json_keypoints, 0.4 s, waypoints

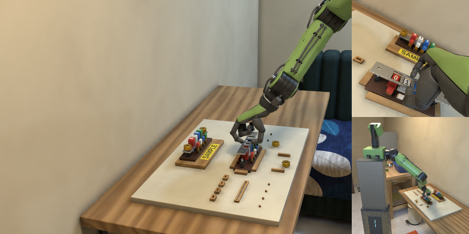R 262 -504 895, 13 9 -99, 49 -87 -2, 13, tips 16 27 107, 18 66 109, 7 45 63, -10 43 56. Base. Camera 1215 470 1491, -54 -77 -34, -81 58 -5
{"arm": {"points": [246.7, -515.5, 1013.5, 253.8, -490.0, 895.3, 270.1, -518.7, 894.7], "thumb": [16.0, 27.3, 106.8], "index": [18.0, 65.5, 108.7], "middle": [6.5, 44.9, 62.7], "ring": [-10.3, 43.3, 56.1]}, "base": [0.0, 0.0, 0.000]}

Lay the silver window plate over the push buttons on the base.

{"arm": {"points": [247.2, -515.6, 1007.6, 257.3, -495.6, 889.3, 267.1, -513.0, 888.9], "thumb": [16.2, 35.0, 103.0], "index": [18.4, 56.5, 104.6], "middle": [6.5, 45.0, 62.6]}}
